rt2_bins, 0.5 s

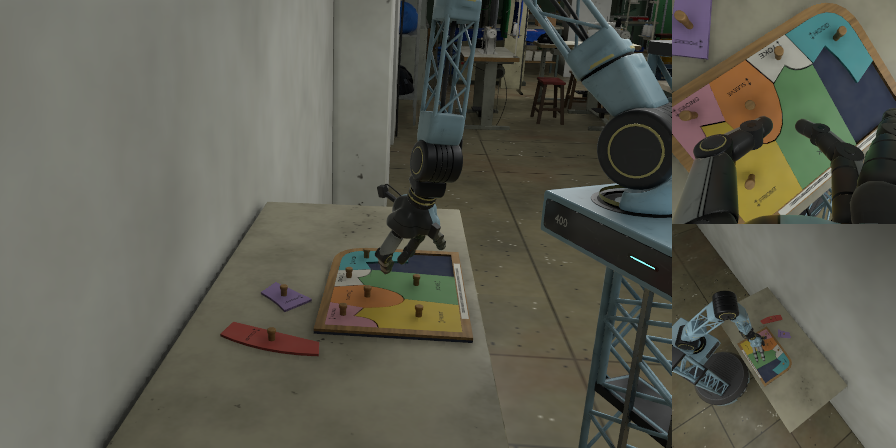R 354 -376 93, 10 -41 -91, -89 -45 10, 30, tips 0 -28 176, 30 125 157, 0 26 178, -30 125 157. Camera 941 917 681, -31 -89 -34, -95 32 1

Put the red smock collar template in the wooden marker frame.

0 181 147 128 129 128 203 204 128 128 128 128 128 128 128 128 128 128 128 128
